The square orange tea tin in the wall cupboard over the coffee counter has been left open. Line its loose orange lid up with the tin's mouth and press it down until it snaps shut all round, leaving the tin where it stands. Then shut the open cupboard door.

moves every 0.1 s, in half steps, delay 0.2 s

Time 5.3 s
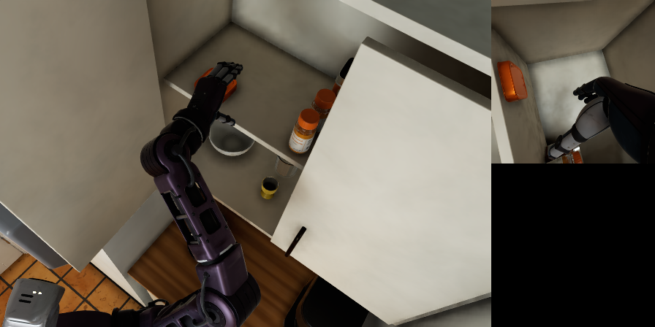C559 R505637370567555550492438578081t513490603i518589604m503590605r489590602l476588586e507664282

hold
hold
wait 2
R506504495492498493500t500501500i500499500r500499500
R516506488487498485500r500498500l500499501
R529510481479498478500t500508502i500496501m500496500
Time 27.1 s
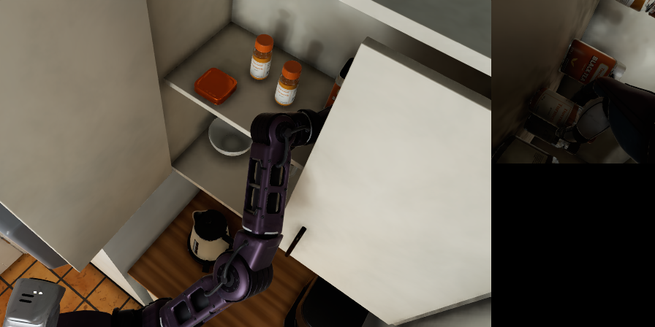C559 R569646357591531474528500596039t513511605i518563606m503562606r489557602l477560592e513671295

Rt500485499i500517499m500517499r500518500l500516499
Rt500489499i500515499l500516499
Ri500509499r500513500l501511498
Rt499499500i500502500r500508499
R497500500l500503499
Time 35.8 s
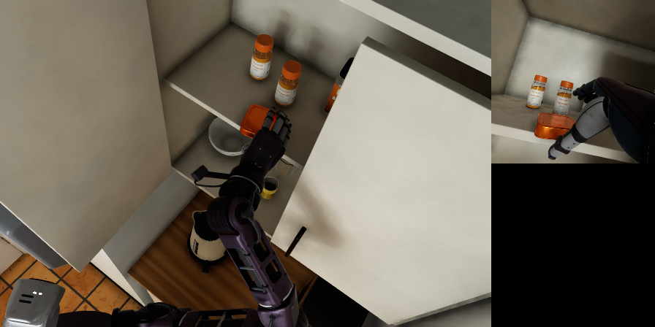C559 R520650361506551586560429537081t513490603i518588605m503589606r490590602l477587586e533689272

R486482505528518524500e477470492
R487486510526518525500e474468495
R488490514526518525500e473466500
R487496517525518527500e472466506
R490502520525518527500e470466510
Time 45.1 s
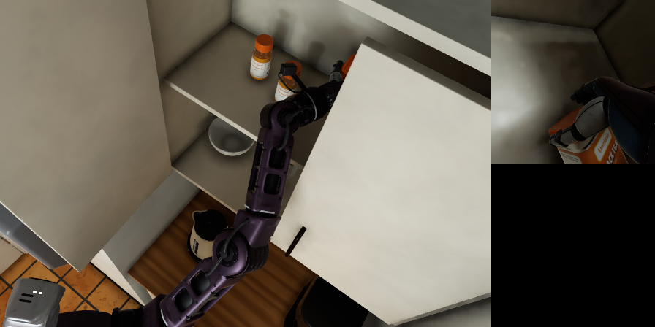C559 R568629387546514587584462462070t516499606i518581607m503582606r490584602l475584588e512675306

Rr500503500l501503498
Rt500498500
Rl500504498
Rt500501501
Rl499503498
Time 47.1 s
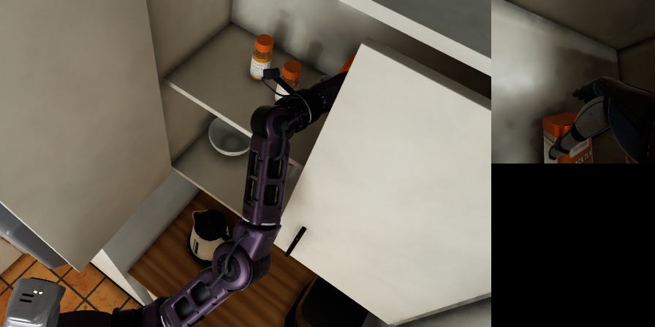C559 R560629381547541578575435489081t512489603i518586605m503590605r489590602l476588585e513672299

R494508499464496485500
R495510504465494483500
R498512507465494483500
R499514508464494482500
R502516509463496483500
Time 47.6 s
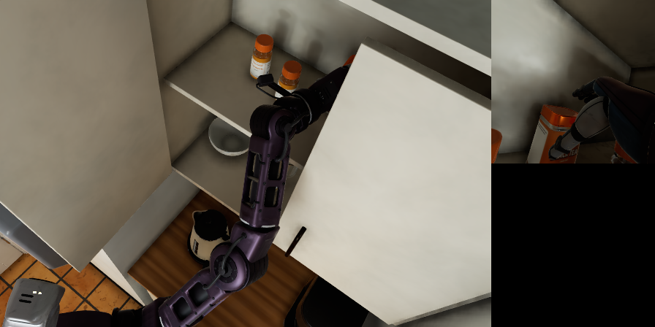C559 R559631380551556565565425513081t512489603i518586605m503590605r489590602l476588585e511671300

R502516509465496483500
R501516512465496483500
R500514510472496486500
hold
hold
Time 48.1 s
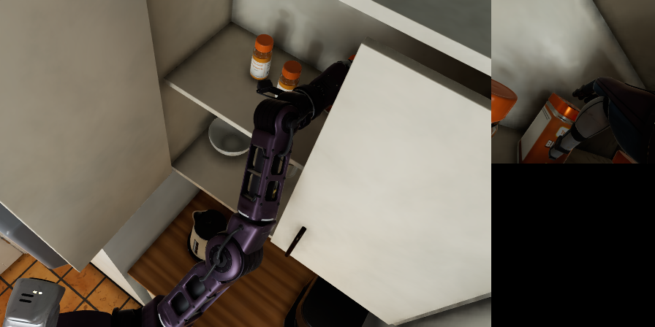C559 R561635382557565549554425538081t512489603i518586605m503590605r489590602l476588585e508671306

R496498495500500500500
hold
hold
hold
hold
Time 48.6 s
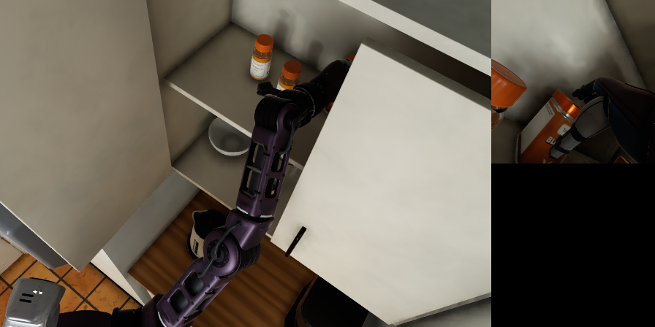C559 R561636383558566547552425541081t512489603i518586605m503590605r489590602l476588585e508671306

R497510500
R497518500
R499524498
R499522498
R500520500i500503499
R500520503498500501500
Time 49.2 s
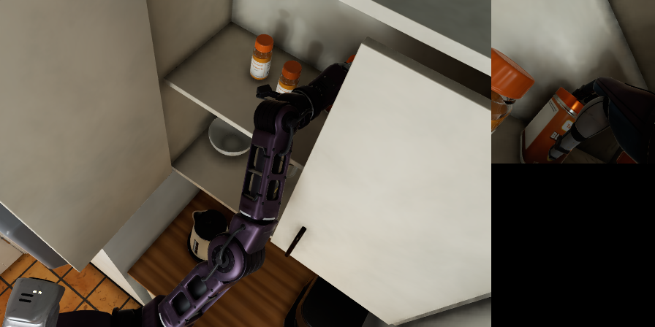C559 R561639383559566547552425541081t512489603i518588605m503590605r489590602l476588585e512673302

R502520503m500497501r500499500
R504522505
Ri500495502m500493502r500496501
Ri499494502m500491502r500495501
R505506506i499492503m500490503r500494502
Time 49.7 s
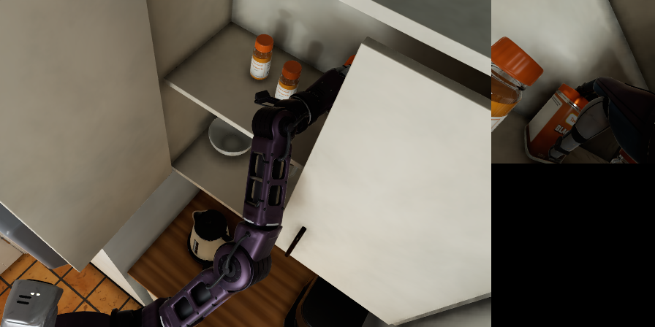C559 R561641382559565548551424541081t512489603i518594602m504596604r489594601l476588585e514674300

R504498505i499491504m500488503r500493502
R501492504i499491503
R498488501i500492503m500489502r500495501
R497478500
R496472498r500501500
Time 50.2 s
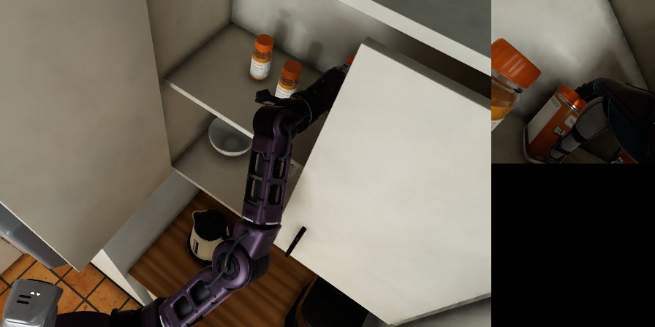C559 R561640383559566547551425541081t512489603i518588605m504589606r489588603l476588585e512673302

R494476499i500499500r500503500
Ri500504499m500505499
Ri500505498m500507499
Ri500506498
hold
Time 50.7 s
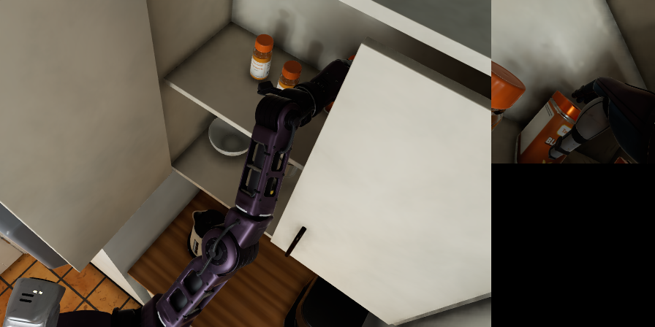C559 R561636383558567547552425542081t512489603i518585606m504585606r489590603l476588585e507671307

hold
R474494495492496493500
R452488488487490485500t500501500i500501499l500499501
R431486481479484478500
R422488475475482473500i500501500m500499500r500499499e518494454
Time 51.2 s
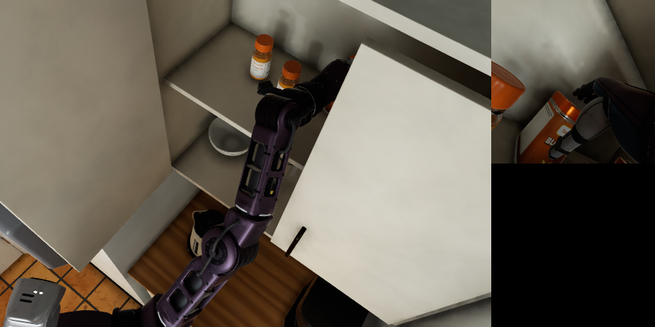C559 R558635382560566545548425546081t512490603i518587605m504589606r489590603l476588586e507670304

R421492474473482473500
R423498477473482473500t500501501i500502500r500499500l500499500
R430504482471482471500
R432506486471482471500i500499501m500499500r500499500
R438508491471482471500
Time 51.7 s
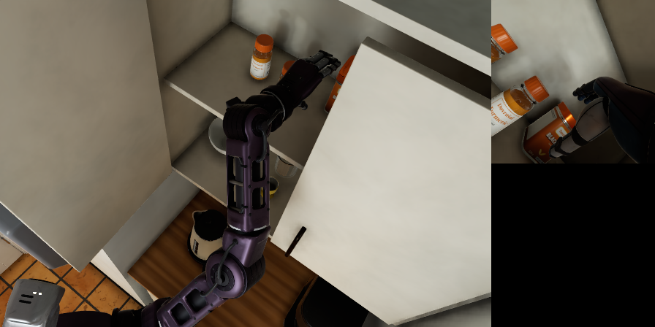C559 R542633377567561542525428565081t512491603i518587605m504588606r489589602l476586587e510669294

R444508494471482471500t500501501m500498500r500499500l500502499
R450512500471484471500r500499500l500502499
R458514504471484471500i500499500m500502499r500498500l500501500
R467518509471484471500t500506502i500497501m500501500
R472520513471486471500t500502501i500499501m500498500
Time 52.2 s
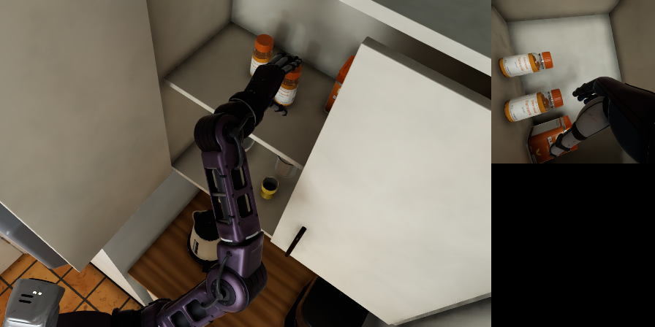C559 R529635376576553538499443582081t512492604i518586605m504586606r489587602l477585587e510668291

R480522517470486473500t500503501i500497501m500498500
R483520520469486471500t500499500i500499500m500497500r500499500l500499500
R487520522469486471500t500502501m499500500
R489522526470486473500t500500499i500502499m500498500r500498500
R492522526470486473500t500501500i500505499m500499500r500499500l500500501
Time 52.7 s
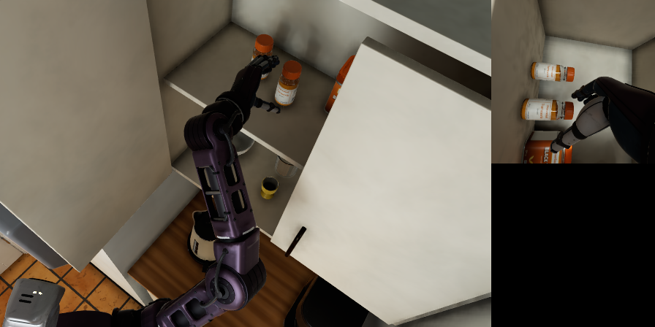C559 R525640379583543536477468592075t513496605i517581607m504585605r490585602l477584588e509668293

R493522528471486471500t500505501i500503499m500498500r500499500
R492516523477486475500t500499500i500504499m500499500
R493512518481490481500t500503500i500502499m500498500
R494506509490494490500t500497499i500502499m500499500
Rt500499500i500502499m500499500
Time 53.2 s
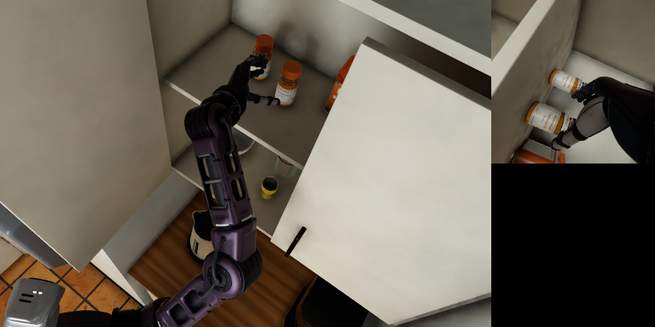C559 R524644386587532537463496593073t513498606i517583606m503583605r490584602l477584588e508668297

Rt500506501i500498501m500498500
Rt500499499i500499500m500501500
Ri500498500m500501500
R497500500i500501499m500501500
R500500500i500503499
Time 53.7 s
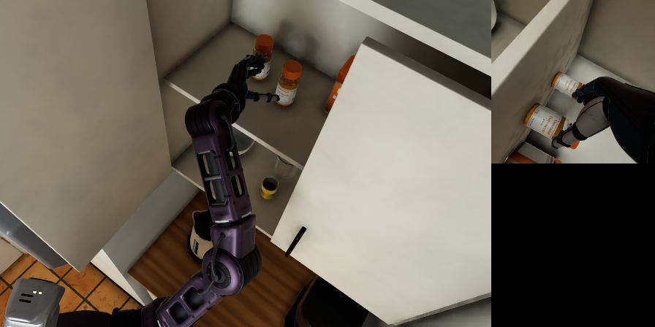C559 R524645386588531537461499592071t513498605i517581607m503583605r490584602l477583588e508668298

R516502505t500499500
R535504514
R550506520
R554506522
R543506518
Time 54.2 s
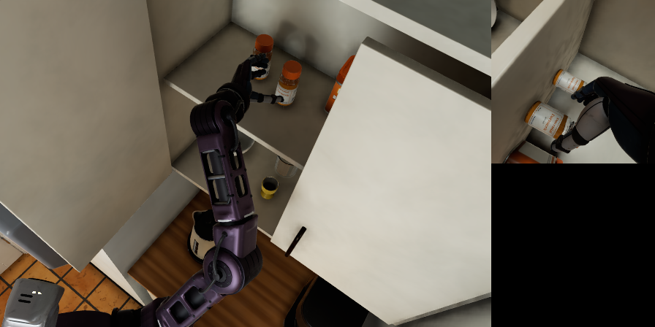C559 R528646388587531537461499592073t512496604i517580607m503583605r490584602l477583588e509670300

R526502511
R508500504
hold
hold
Rt500506500i500502498m500494500r500494500l500498501
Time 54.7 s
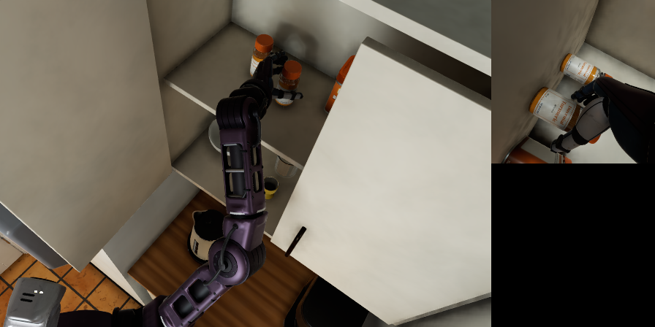C559 R536647392588531537461500592073t512496604i517580607m503583605r490584602l477583588e510672303

R499498498t500513500i500496498m500488500r500488500l500493503
Rt500512500m500488500r500488500l500493503
Rt500511500i501496498m500488500r500488500l500492502
Rt500511500i501492499m500488500r500488500l500485501
Rt500511500i500488500m500489500r500489500
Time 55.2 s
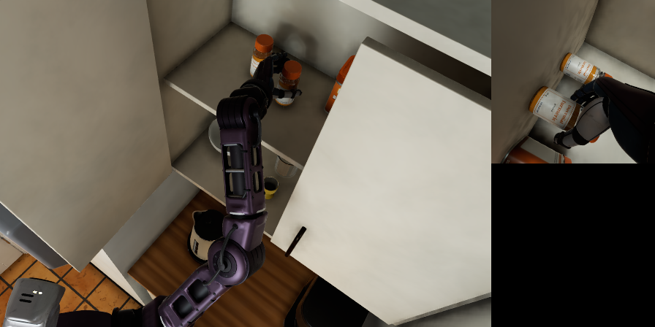C559 R536647392588531537461499592051t513509605i517575605m503569605r490570602l477575591e510672303

Rt500497500i500487500m500495500r500495500l500490500
Rt500500499i499500500m500499499l500497500
Rt500508499i500501500m500498499
Rt501517497i500497499m500496498
Rt501517497i500494499m500495498
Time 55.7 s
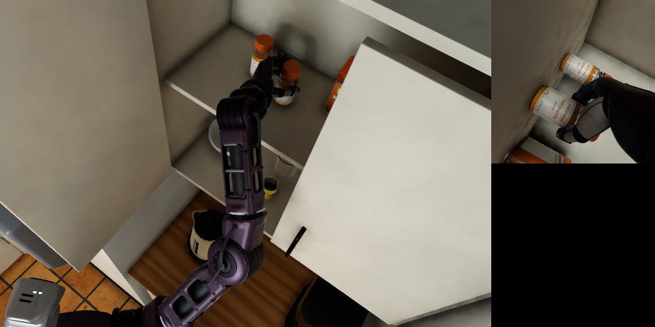C559 R536647392588531537461499592038t513514604i517566605m503562605r490561602l477562592e510672303

R496496498t501517497i500492499m500490498r500497500l500498500
R494490499i500492499
R494484499i500491499m501490498r500497500
R494482499
R496486498t500516496i499489498m501492498r500498500l500499500
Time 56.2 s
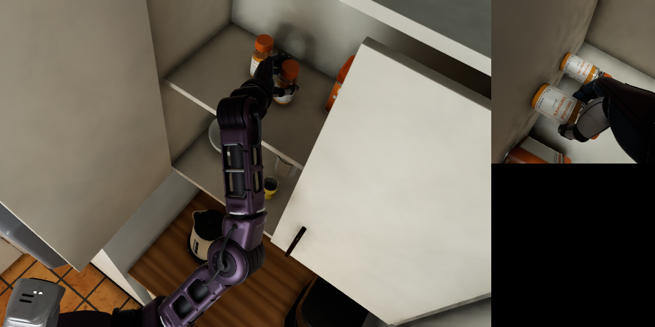C559 R536646392587531537461499592032t513518604i518564605m503560605r490558602l477561592e509671303

hold
hold
hold
hold
hold
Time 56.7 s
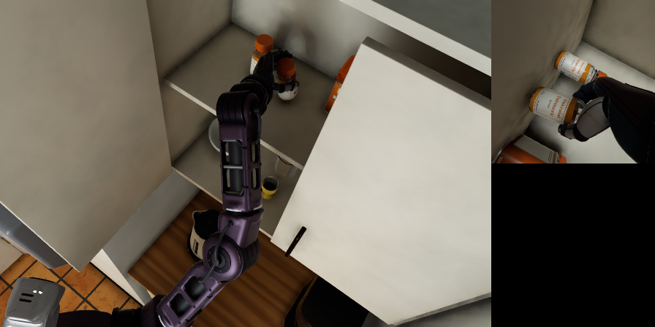C559 R536644392588531537461499592031t513518604i517564605m504559605r490556602l477560592e508671304

R496498495
hold
hold
R498498497
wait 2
R510498480496502505500
